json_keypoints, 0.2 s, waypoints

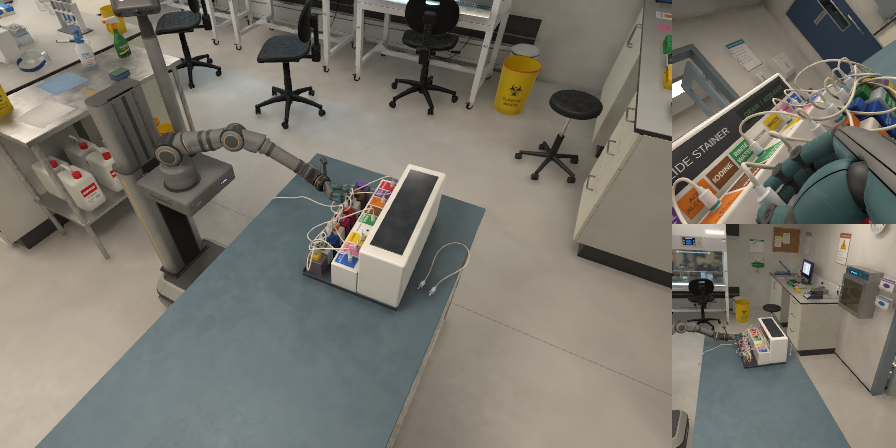R 757 169 976, 96 27 0, 27 -96 3, 8, tips 13 28 104, 20 49 105, 5 49 105. Base. Camera 1252 -817 1977, -34 60 -72, 87 48 -1
{"arm": {"points": [641.8, 137.2, 976.6, 753.7, 182.8, 975.7, 761.2, 155.5, 976.6], "thumb": [12.8, 27.8, 104.0], "index": [19.7, 49.0, 105.5], "middle": [5.3, 48.6, 105.3]}, "base": [0.0, 0.0, 0.000]}

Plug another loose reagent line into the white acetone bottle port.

{"arm": {"points": [641.9, 137.0, 974.0, 754.9, 178.6, 973.1, 760.2, 159.4, 973.7], "thumb": [14.3, 43.6, 98.1], "index": [18.1, 41.1, 102.8], "middle": [5.1, 41.0, 101.3]}, "base": [-0.1, 0.0, 0.000]}
